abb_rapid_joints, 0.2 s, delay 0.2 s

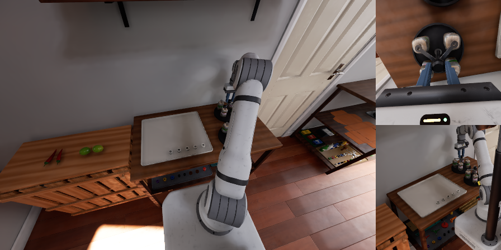R joints 28 42 72 0 66 158, 632 -304 995, 0 0 -100, 10 99 0, 29. Torso joints 497. Base. Camera 0 133 1527, 65 -14 -74, -22 -98 0
MoveAbsJ [28.0,42.3,72.3,0.1,65.8,157.6], vmax, fine, tool0;
g_MoveTo 28.6;
Set_torso [497.1];
Set_base [0.0,0.0,0.0];

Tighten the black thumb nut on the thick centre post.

MoveAbsJ [28.1,42.3,72.3,0.2,65.7,168.3], vmax, fine, tool0;
g_MoveTo 0.0;
Set_base [0.2,0.0,0.0];
